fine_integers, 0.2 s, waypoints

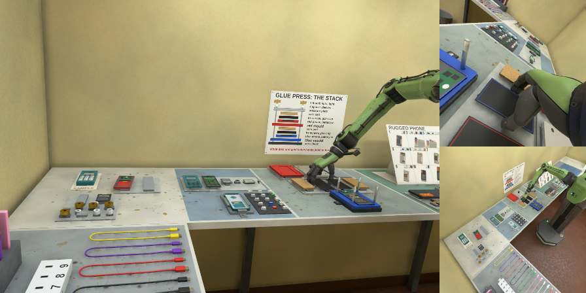R 341 -486 19, 2 0 -100, 98 22 2, 69, tips 14 5 124, 23 89 125, 6 90 126, -10 40 66. Base. Camera 825 894 478, -2 -97 -23, -100 0 7
34121,-48599,1857,19581,24421,181,6927,1444,499,12424,2339,8869,12534,617,8982,12588,-996,4026,6630,0,0,0

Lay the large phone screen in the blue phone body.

34072,-48673,1833,19602,24398,205,6951,1549,397,12424,2336,8888,12533,621,8954,12505,-998,4028,6477,1,0,-2
